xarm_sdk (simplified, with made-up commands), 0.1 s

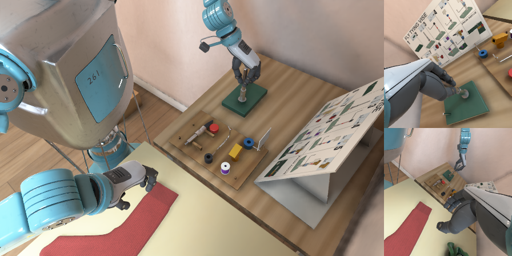R 387 -299 977, 0 0 -100, 38 93 0, 41, tips 15 19 124, 24 74 126, 6 75 125. L 528 181 902, 0 1 -100, -98 19 0, 1, tips 17 -36 123, 25 -51 126, 5 -53 125. Base. Camera 607 -470 1507, -24 56 -79, 95 31 -7
right.set_servo_cartesian([387.0, -299.2, 976.9, 179.9, 0.2, 157.8])
right.set_gripper_position(360)
right.move_thumb(15.4, 18.9, 124.4)
right.move_index(23.9, 74.3, 125.6)
right.move_middle(6.0, 74.8, 125.4)
left.set_servo_cartesian([527.9, 181.0, 902.4, 179.9, 0.3, -101.0])
left.set_gripper_position(9)
left.move_thumb(16.8, -36.2, 123.5)
left.move_index(24.6, -51.4, 125.8)
left.move_middle(5.5, -53.0, 124.6)
base.move(0.0, 0.0, 0.0)

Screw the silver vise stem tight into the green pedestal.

right.set_servo_cartesian([387.0, -299.4, 976.5, 180.0, 0.1, 157.7])
right.set_gripper_position(361)
right.move_thumb(15.3, 19.2, 124.4)
right.move_index(23.9, 74.4, 125.6)
right.move_middle(6.0, 74.3, 125.4)
left.set_servo_cartesian([527.7, 182.4, 902.4, 179.5, -0.1, -121.5])
left.set_gripper_position(0)
left.move_thumb(14.9, -47.4, 119.6)
left.move_index(21.7, -42.1, 122.1)
left.move_middle(5.5, -47.5, 121.9)
